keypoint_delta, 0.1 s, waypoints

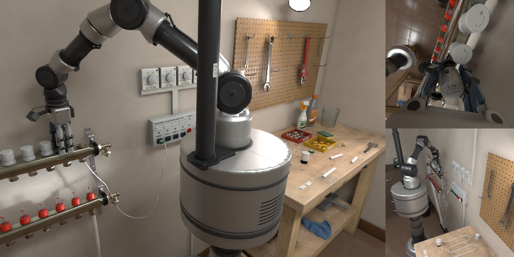R -463 385 817, -10 99 11, -71 -14 69, 43. Camera 689, 1 36 93, 100 -2 0

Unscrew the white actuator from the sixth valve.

R501500500502497530495500480
